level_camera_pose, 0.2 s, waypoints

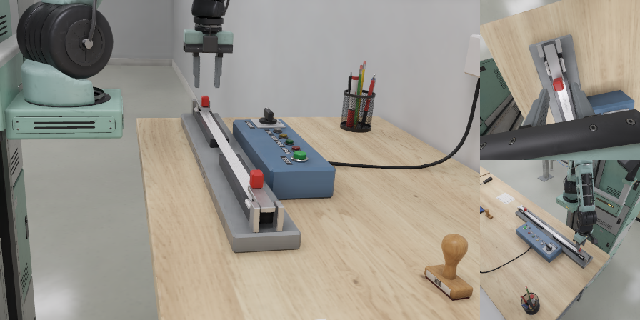R -67 247 1302, 0 100 0, 98 0 20, 37. Camera 372, 2 32 95, 100 -5 0
R483562575500600500598500520037

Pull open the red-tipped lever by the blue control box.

R483567575
